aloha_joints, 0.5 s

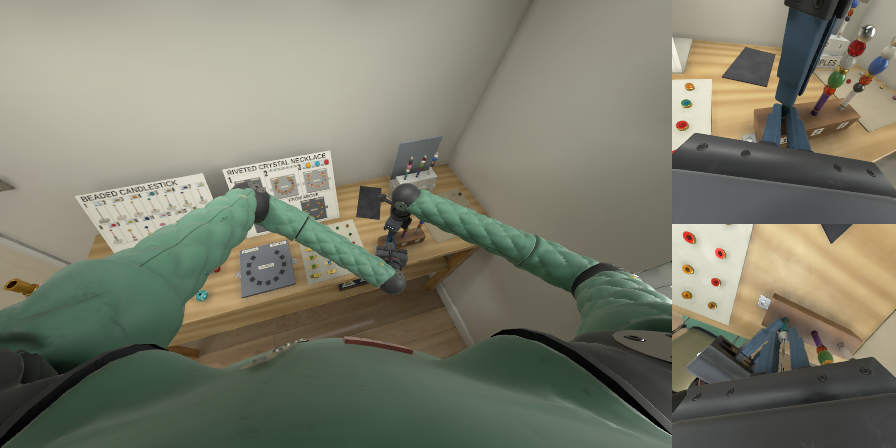R joints 29 50 -56 118 51 -91 4, 584 -241 109, 0 0 -100, 78 -62 0, 15. L joints 61 1 -123 98 -16 -93 -63, 576 -239 70, 92 -20 -33, -21 -98 0, 10. Torso joints 900. Base. Camera 134 -8 847, 56 -2 -83, -4 -100 0
[1.059, 0.024, -2.148, 1.717, -0.272, -1.622, -1.102, 0.09, 0.512, 0.866, -0.970, 2.056, 0.883, -1.593, 0.075, 0.13, 0.900, 0.000, 0.000, 0.000]

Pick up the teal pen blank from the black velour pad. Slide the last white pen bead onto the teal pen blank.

[1.059, 0.025, -2.147, 1.716, -0.266, -1.617, -1.104, 0.00, 0.507, 0.865, -0.971, 2.053, 0.878, -1.586, 0.075, 0.23, 0.900, 0.000, 0.000, 0.000]
